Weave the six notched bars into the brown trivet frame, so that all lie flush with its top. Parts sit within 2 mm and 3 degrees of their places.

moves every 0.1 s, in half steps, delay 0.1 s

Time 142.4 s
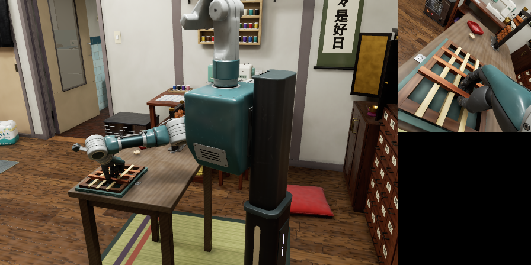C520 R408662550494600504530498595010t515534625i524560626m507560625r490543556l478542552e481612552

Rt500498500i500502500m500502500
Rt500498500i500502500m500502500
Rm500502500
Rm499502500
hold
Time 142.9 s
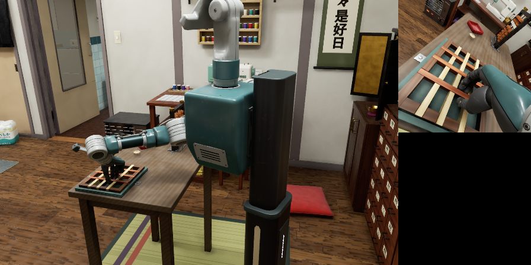C520 R408662550494600504530498595014t515532625i524562625m507561625r489543556l478542552e481612552

R500498500499498497500m499502500
R500496500496496494500
R500494500493496492500
R500494500495498493500m500501500
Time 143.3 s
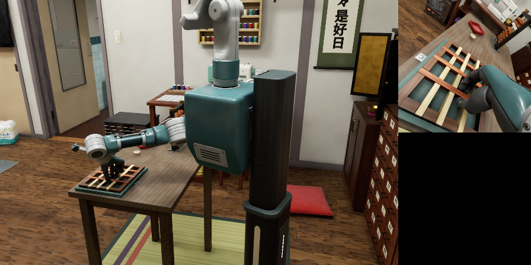C520 R408661550498600501528500596015t515532625i524562625m506563625r489543556l478542552e480611552

hold
R500500500499500497500
Rm501500500
R501500498t500506500i500495500m500496501r501498510l501497508
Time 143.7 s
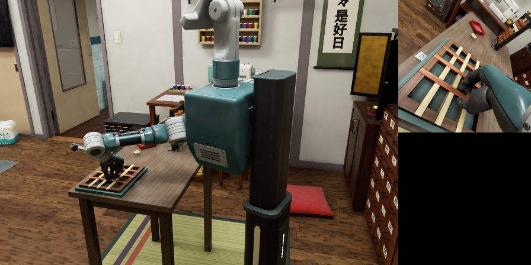C520 R408661550500600499528501596015t515532625i524562625m506563625r489543556l478542552e480610552

hold
Rt500506500i500494500m500495500
Rt500501499i499499499m500494499
Ri499499499m500494500
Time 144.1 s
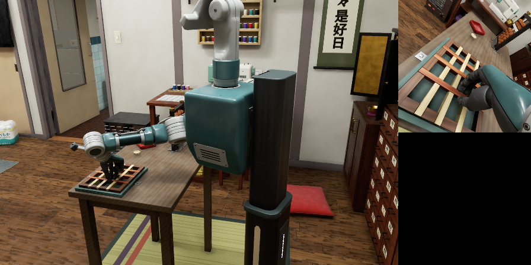C520 R408661550500600499528501596007t515536625i524558626m506558625r491541566l479539560e480610552

Rt500506498i499497499m500500499
Rt501512497i499495499m500499498r500500498l500501499
Rt501512497i499495499r500500497l501500497
Rm500498499l501500497
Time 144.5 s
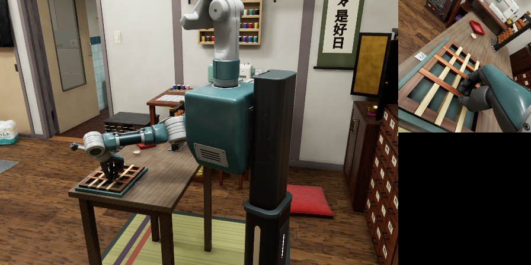C520 R408660550500600499528501596000t515542623i523555625m506557624r491541565l479539558e480610552

Ri500497499m500498499r499500497l501500497
Rt501506498r499500497l501500497
Rr500500497
Rr500500497l500500498
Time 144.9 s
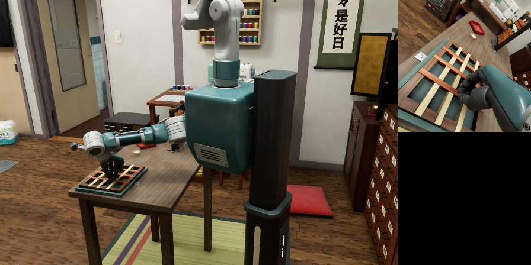C520 R408660550500600499528501596000t516543623i523554625m506556624r490540561l479539555e480610552

R501502498
R501496498r500501497l500501498
R504480497t500503499i500501500m499500500r500500499l500500499e496486512
R506458496t499488502i501512502m500511502r500500502l501500502e494460529
